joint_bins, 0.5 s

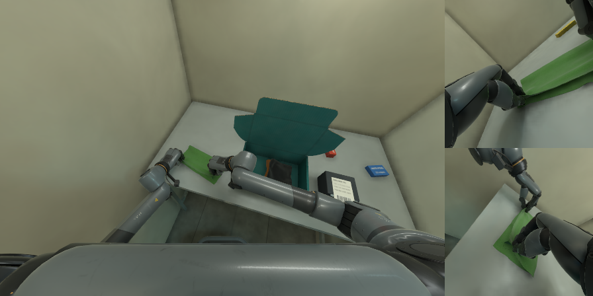R joints 21 36 -62 108 30 -41 6, 444 37 24, 6 12 -99, 47 88 13, 0, tips 17 40 124, 24 49 124, 6 50 125, -14 43 56. L joints -12 32 -27 100 -20 -15 45, 526 214 20, 44 -9 -89, -86 25 -45, 0, tips 16 -39 124, 24 -51 125, 6 -50 125, -13 -48 121. Torso joints 754. Base. Head 0 54. Camera 122 0 679, 58 0 -81, 0 -100 0

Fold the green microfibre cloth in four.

122 125 129 129 117 127 134 0 128 128 128 128 128 128 128 128 128 128 128 128 128 128 128 128 128 128 128 1 128 128 128 128 128 128 128 128 128 128 128 128 128 128 128 128 128 128
